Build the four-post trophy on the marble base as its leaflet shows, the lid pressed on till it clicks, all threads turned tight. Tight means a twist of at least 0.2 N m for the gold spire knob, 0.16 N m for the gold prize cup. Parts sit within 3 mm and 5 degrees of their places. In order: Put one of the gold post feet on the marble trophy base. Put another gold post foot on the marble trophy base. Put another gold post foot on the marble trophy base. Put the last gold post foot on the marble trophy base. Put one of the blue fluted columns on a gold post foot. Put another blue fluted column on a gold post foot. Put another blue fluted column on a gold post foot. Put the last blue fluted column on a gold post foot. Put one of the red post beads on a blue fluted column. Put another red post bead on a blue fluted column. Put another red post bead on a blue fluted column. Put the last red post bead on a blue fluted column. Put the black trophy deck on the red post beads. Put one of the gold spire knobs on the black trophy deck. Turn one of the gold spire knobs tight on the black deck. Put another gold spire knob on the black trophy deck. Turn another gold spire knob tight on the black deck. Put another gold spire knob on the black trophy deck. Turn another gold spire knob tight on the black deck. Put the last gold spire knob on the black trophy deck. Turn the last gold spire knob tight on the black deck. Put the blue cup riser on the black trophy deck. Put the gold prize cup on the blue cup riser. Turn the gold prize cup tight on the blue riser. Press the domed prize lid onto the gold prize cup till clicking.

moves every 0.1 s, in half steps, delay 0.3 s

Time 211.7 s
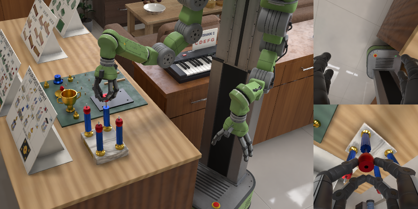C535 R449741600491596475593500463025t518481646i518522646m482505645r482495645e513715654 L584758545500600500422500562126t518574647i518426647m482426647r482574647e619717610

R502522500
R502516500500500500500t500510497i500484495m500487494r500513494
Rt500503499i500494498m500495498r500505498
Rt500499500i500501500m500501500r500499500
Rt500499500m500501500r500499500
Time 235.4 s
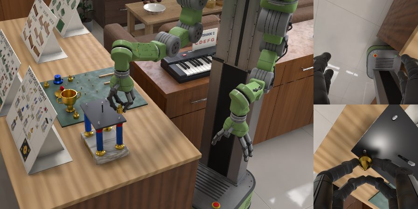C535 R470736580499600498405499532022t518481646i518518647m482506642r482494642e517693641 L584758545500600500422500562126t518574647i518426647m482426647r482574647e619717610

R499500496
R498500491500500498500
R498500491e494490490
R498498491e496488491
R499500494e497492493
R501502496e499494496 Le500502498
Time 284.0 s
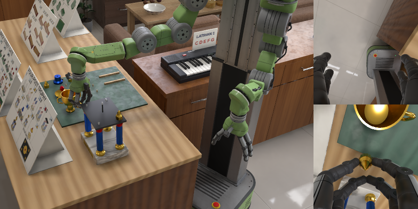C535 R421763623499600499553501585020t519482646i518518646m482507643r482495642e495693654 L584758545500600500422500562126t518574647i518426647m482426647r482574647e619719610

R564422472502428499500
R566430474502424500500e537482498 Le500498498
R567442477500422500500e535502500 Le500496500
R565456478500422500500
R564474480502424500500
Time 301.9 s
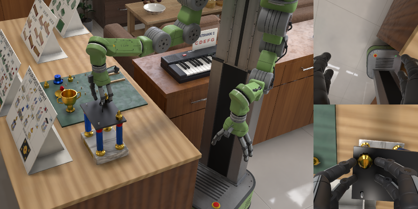C535 R448742600502600502574500433033t519476647i518524647m482524647r482476647e507690646 L584758545500600500422500562126t518574647i518426647m482426647r482574647e619718610

R520498501500384500500
R519498505500384500500
R519498508500384500500e518508512
R516500512500384500500e517524514
R513500515500384500500e515524514 Le499502498
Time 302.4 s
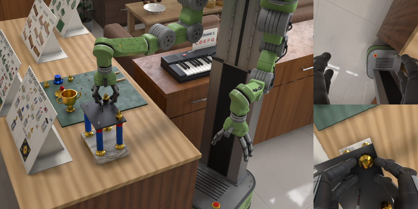C535 R453742599499600503593500537033t519476647i518524647m482524647r482476647e512687647 L584758545500600500422500562126t518574647i518426647m482426647r482574647e619718610

R510498519500386500500e513518515 Le499496498
R506498520500384500500e509516514 Le500494500
R502498519500384500500e506514512 Le500494500
R500500518500384500500e502512511 Le500494500
R495500519500384500500t500502499i500498499m500498499r500502499e498502510
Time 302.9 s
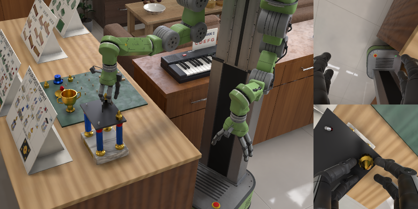C535 R455742603496600500509500600033t519476647i518524647m482524647r482476647e516692652 L584758545500600500422500562126t518574647i518426647m482426647r482574647e619718610

R490500516500384500500t500506499i500492498m500492498r500508498e495498505 Le499508498
R491498512500410500500t500502500i500497500m500497500r500503500e491496502
R497498505500458500500t500504501i500496501m500496501r500504501
R500498502500490500500t500499501i500502501m500497501r500503501
Rt500505498i500493498m500493498r500507498
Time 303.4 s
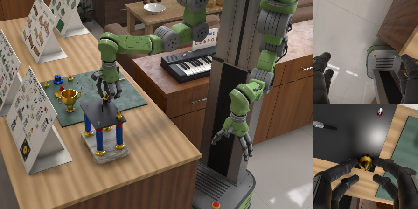C535 R454742607498600497420500559025t519479646i518520646m482519646r482481646e516693654 L584759545500600500422500562126t518574647i518426647m482426647r482574647e619718610

Rt500510496i500486495m500487495r500513495
Rt500514494i500480492m500483492r500517492
R504498499500526500500t500513495m500487494r500513494
R510498492500574500500t500515495i500480492m500491496r500509496
R513496489500606500500m500493497r500507497
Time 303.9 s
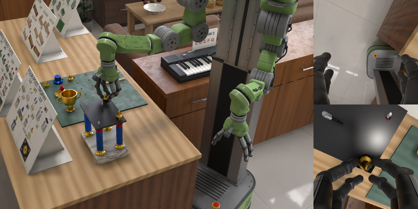C535 R453742607499600497417501556022t519481646i518518646m482507643r482493643e515693654 L584758545500600500422500562126t518574647i518426647m482426647r482574647e619718610

R511498486500614500500t500514495
R506498483500616500500
R502498482500616500500
R500498484500616500500
R496498483500616500500
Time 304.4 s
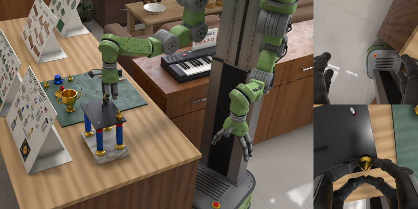C535 R455742604497600499493500600021t518482646i518518646m482506642r482494642e515698652 L584758545500600500422500562126t518574647i518426647m482426647r482574647e619718610

R491498484500616500500
R489498487500616500500
R486498491500616500500e481498483
R485498494500616500500e480492487 Le500496500
R484498498500616500500e481494492 Le500494500
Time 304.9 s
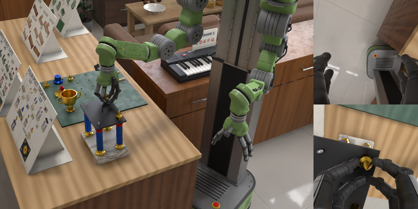C535 R453742600499600503586500550021t519482646i518519646m482506642r482494642e510701646 L584758546500600500422500562126t518574647i518426647m482426647r482574647e619718610

R483498502500616502500e483496494 Le500494500
R484498507500616502500e484496498
R486498509500616500500e487496503
R487498511500616500500e488498506
R491498514500616500500e494502509
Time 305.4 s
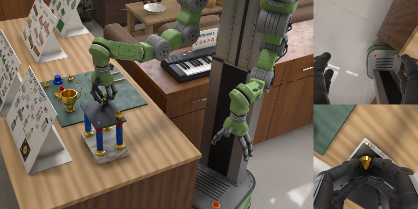C535 R449742600502600503583500445021t519482646i518519646m482506642r482494642e506700645 L584758546500600500422500562126t518574647i518426647m482426647r482574647e619717610

R494498517500616502500e499504512
R498498518500616502500e505504515
R502498519500616500500e509506516
R506498518498616500500e510506517
R510498517500616500500e515506516
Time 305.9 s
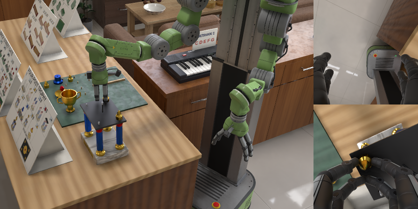C535 R447742604503600500488500401021t519480646i518517646m482506642r482494642e505700647 L584758545500600500422500562126t518574647i518426647m482426647r482574647e619717610

R513498515500616500500e517510514
R516498512500618500500e518514512
R519498508500616500500
R520498503500616500500
R519498498500616500500
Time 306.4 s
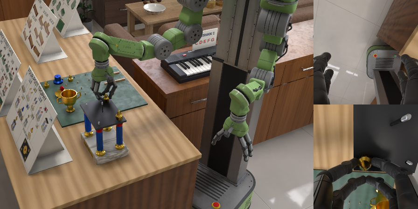C535 R450742607502600497406500466021t519480646i518517646m482506642r482494642e509703651 L584758545500600500422500562126t518574647i518426647m482426647r482574647e619717610

R515498497500590500500
R509498498500542500500
R504498501500510500500
hold
hold
